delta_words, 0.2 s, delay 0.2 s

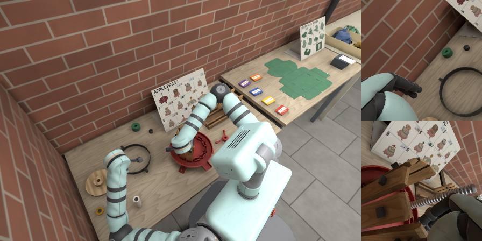R 81 898 577, 28 96 -3, 20 -3 98, 7, tips 13 27 105, 19 46 106, 4 47 105. L -233 822 440, 5 100 1, 49 -1 -87, 81, tips 13 10 103, 18 -89 104, 3 -90 105. Base. Camera 1092, 2 76 65, 100 -3 0

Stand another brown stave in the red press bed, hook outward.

R down 9 close 7t502512497i498491496m500498498 L right 0 tipaway 0 B500500500
